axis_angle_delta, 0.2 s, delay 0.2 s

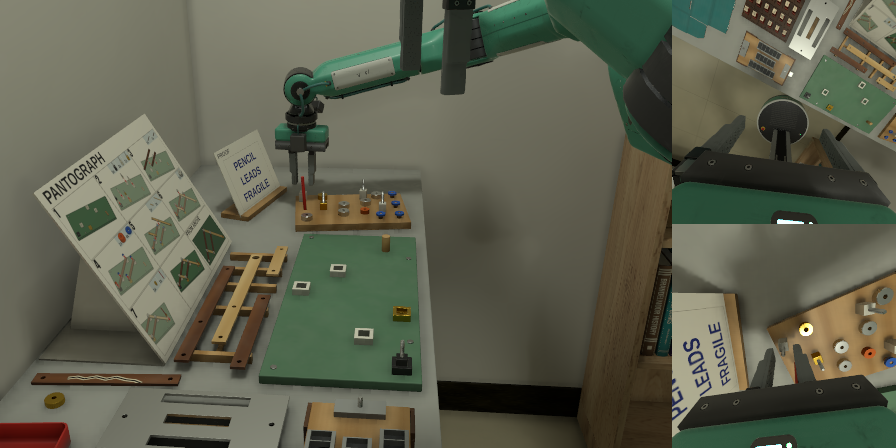R 489 -716 849, -1 -2 -100, -92 39 0, 27. L 493 73 1237, 0 0 -100, 0 -100 0, 110. Base. Camera 723 698 1361, -20 -90 -40, -98 21 0

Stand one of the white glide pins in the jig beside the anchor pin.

right position: 0.2 0.0 -2.4; rotation: -0.09 0.06 0.99 0.3
left position: 0.1 0.0 0.0
base: 0.0 0.0 0.0
